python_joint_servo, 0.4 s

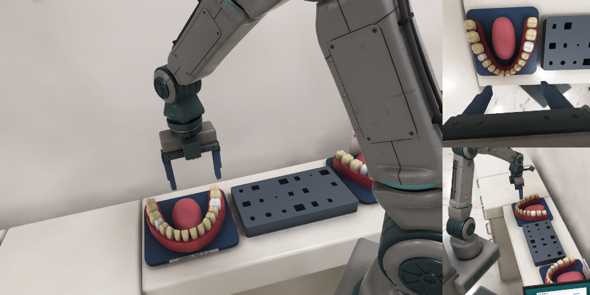R joints -7 17 -13 113 5 50 31, 499 -33 204, 0 0 -100, -64 -77 0, 90. Torso joints 532. Base. Camera 78 379 627, 54 -66 -52, -81 -58 -11
arm.servo_j([-0.115, 0.301, -0.224, 1.975, 0.088, 0.871, 0.541])
arm.gripper.move(0.090)
torso.move(0.532)
base.move(0.000, 0.000, 0.000)

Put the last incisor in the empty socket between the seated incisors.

arm.servo_j([-0.016, 0.258, -0.141, 1.954, 0.051, 0.927, 0.008])
